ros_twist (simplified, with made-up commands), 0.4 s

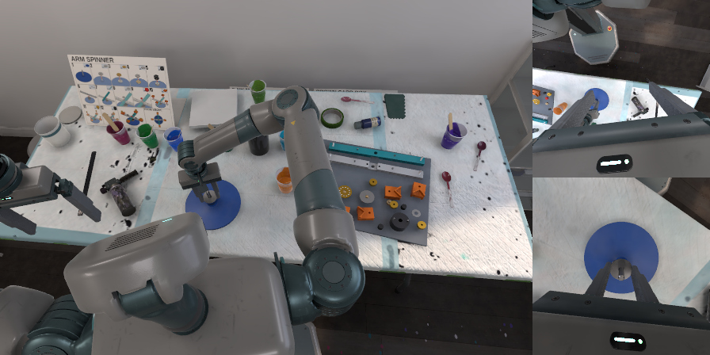R 533 34 65, 0 0 -100, -6 100 0, 47. L 302 277 484, 0 0 -100, 0 100 0, 128. Base. Camera -55 -139 1098, 51 -3 -86, -18 -98 -7

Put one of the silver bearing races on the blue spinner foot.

right_twist: {linear: {x: -0.001, y: 0.002, z: -0.026}, angular: {x: 0.00, y: 0.00, z: 0.00}}
right_gripper: {position: 0.037}
left_twist: {linear: {x: 0.000, y: 0.000, z: 0.000}, angular: {x: 0.00, y: 0.00, z: 0.00}}
left_gripper: {position: 0.128}
cmd_vel: {linear: {x: 0.000, y: 0.000}, angular: {z: 0.000}}
